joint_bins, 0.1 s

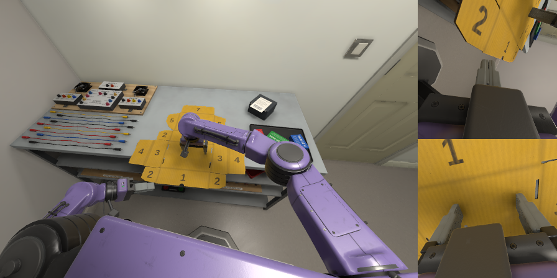R joints 82 -16 79 54 -70 -91 93, 488 166 866, 11 1 -99, 11 -99 0, 93. L joints 107 146 40 135 -52 -61 19, 270 294 874, 47 -70 -53, 26 -47 84, 0. Torso joints 767. Base. Head 13 53. Camera 119 15 1475, 59 13 -80, 22 -98 0

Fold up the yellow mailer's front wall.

128 128 128 128 128 128 128 254 134 117 112 122 132 145 114 14 128 128 128 128 128 128
